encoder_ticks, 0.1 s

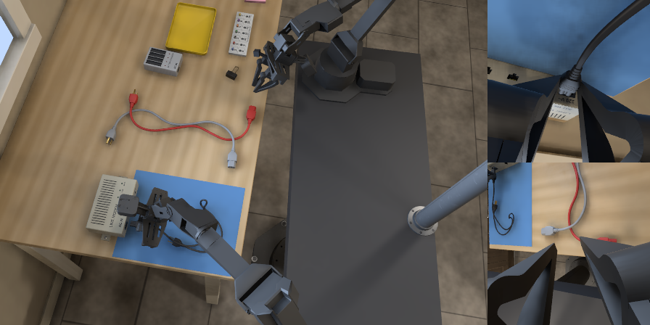R joints 36 -27 132 4 41 -153, 312 -276 188, 42 36 -83, 19 -93 -31, 26. L joints 41 48 59 -28 50 55, 588 107 39, 56 0 -83, 1 100 0, 18. Camera 350 447 1257, -2 -42 -91, -99 -9 6
2456,1736,3554,2094,2518,302,26,2516,2596,2717,1725,2615,2670,18

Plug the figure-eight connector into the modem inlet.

2456,1736,3554,2095,2518,302,25,2513,2604,2702,1729,2621,2663,14
